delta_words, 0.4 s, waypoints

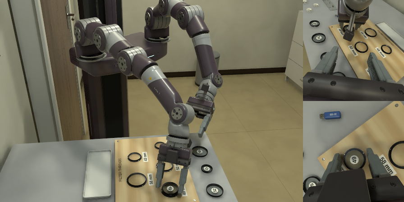R 56 676 701, -16 86 -47, -94 1 34, 61. L 136 600 896, -43 48 -76, -87 0 49, 68. Camera 1491, 0 48 88, 100 0 0

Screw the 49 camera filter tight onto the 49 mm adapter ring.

R right 2 near 1 ccw 14 L right 0 tipaway 0
